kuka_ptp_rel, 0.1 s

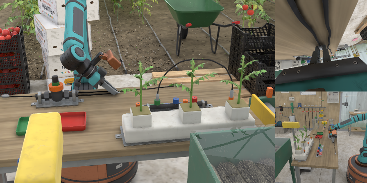R joints -10 -5 121 49 71 -109, 533 245 17, -11 70 -70, -99 -16 0, 11. Camera 1975 479 705, -90 -8 -43, -9 100 -1

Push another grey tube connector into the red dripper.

PTP_REL {A1 -0.01, A2 -0.18, A3 -0.27, A4 -0.11, A5 0.29, A6 0.36}
GRIP(0.3)
